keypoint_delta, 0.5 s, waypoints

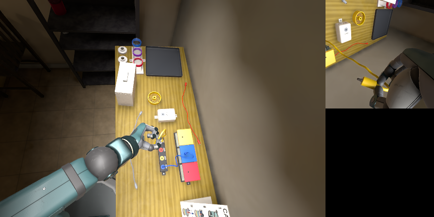R 69 548 118, 86 50 -5, -11 29 95, 0, tips 17 36 106, 19 52 108, 7 44 63. Base. Camera 1818, 13 91 39, 99 -14 0

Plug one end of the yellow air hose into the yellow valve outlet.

R499499499502499496500501504t502509496i502491495m500500501 B504500497
